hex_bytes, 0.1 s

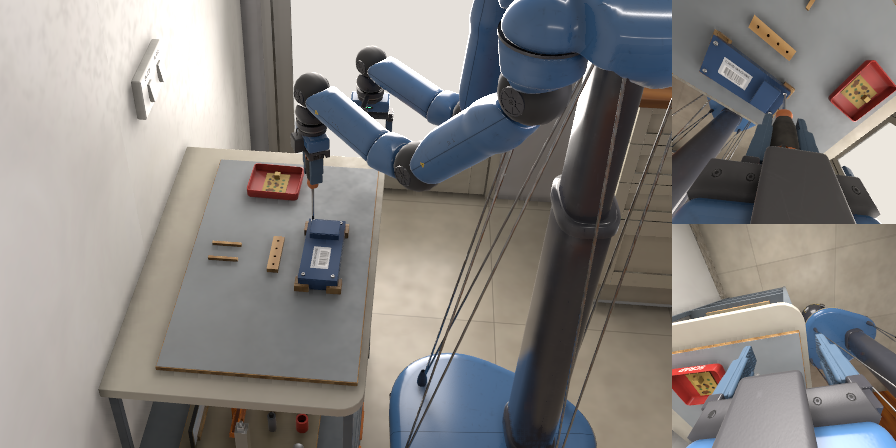R 89 1367 1845, 0 100 0, 100 0 -10, 86. L -48 1273 1581, 0 100 0, -35 0 94, 33. Base. Camera 1468, 0 67 74, 100 0 0

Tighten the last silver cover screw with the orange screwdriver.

80080080080080080014F7FE8078048027FF57DFFF800800800
